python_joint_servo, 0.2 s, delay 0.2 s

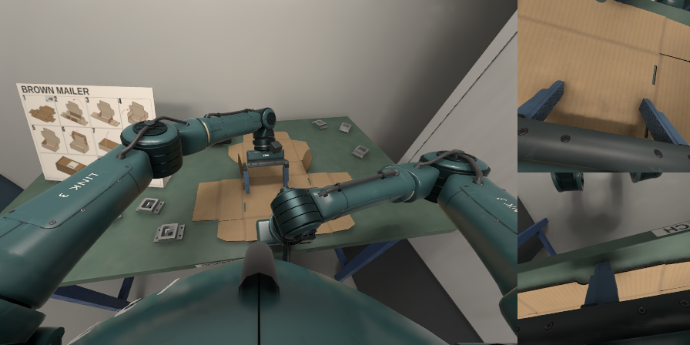R joints 74 25 -94 134 61 -95 102, 287 -49 14, 20 3 -98, -10 99 1, 0. L joints 84 -4 -101 41 120 -98 52, 459 -25 18, -54 -7 -84, -12 99 0, 110. Torso joints 335. Base. Head 0 46. Camera 106 0 445, 70 0 -71, 0 -100 0
right.servo_j([1.290, 0.445, -1.637, 2.346, 1.060, -1.654, 1.786])
right.gripper.move(0.000)
left.servo_j([1.458, -0.077, -1.771, 0.723, 2.096, -1.718, 0.909])
left.gripper.move(0.110)
torso.move(0.335)
base.move(0.000, 0.000, 0.000)
head.move(0.001, 0.798)

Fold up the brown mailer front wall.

right.servo_j([1.343, 0.427, -1.676, 2.416, 0.920, -1.706, 1.865])
left.servo_j([1.430, -0.084, -1.782, 0.711, 2.087, -1.698, 0.898])
